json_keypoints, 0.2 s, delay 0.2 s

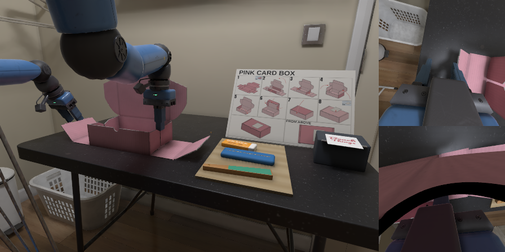R 483 -141 75, 0 0 -100, 0 -100 0, 0. L 501 266 55, 51 -3 -86, 0 -100 4, 50. Base. Camera -119 -477 259, 90 35 -26, 36 -93 1
{"right": {"points": [482.8, -140.9, 194.7, 483.2, -131.1, 74.7, 483.1, -151.1, 74.8]}, "left": {"points": [439.7, 269.3, 158.6, 500.7, 230.9, 56.5, 500.6, 300.5, 54.1]}, "base": [0.0, 0.0, 0.000]}

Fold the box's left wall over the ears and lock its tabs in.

{"right": {"points": [482.6, -142.4, 184.4, 482.1, -132.4, 64.4, 482.1, -152.6, 64.4]}, "left": {"points": [442.1, 253.3, 194.0, 502.2, 181.6, 108.0, 502.4, 261.6, 82.4]}, "base": [0.1, -0.1, -0.001]}
